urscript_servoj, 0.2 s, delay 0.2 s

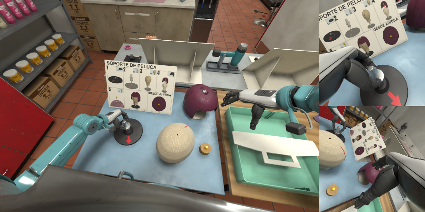R joints 41 64 -39 129 69 -68 9, 400 -216 326, 0 0 -100, 71 70 0, 96, tips 15 -12 123, 21 106 124, 4 106 125. L joints -7 30 -9 107 32 -48 25, 403 251 96, 3 -35 -94, -100 -6 -1, 34, tips 15 -22 124, 21 -71 125, 4 -71 125. Torso joints 404. Base. Head 10 54. Camera 111 13 711, 58 10 -81, 17 -98 0
servoj([0.7223, 1.1089, -0.6758, 2.2526, 1.2025, -1.1848, 0.1634]) # right
rq_move(0) # right
set_thumb([0.015, -0.012, 0.123]) # right
set_index([0.021, 0.106, 0.124]) # right
set_middle([0.004, 0.106, 0.125]) # right
servoj([-0.1265, 0.5311, -0.1565, 1.8638, 0.5591, -0.8345, 0.4309]) # left
rq_move(166) # left
set_thumb([0.015, -0.022, 0.124]) # left
set_index([0.021, -0.071, 0.125]) # left
set_middle([0.004, -0.071, 0.125]) # left
set_torso([0.404])
set_base([0.000, 0.000, 0.0000])
set_head([0.1757, 0.9412])

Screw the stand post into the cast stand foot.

servoj([-0.0814, 0.4233, -0.2392, 1.9385, 0.1353, -1.0575, 0.5037]) # left
rq_move(165) # left
set_index([0.021, -0.072, 0.125]) # left
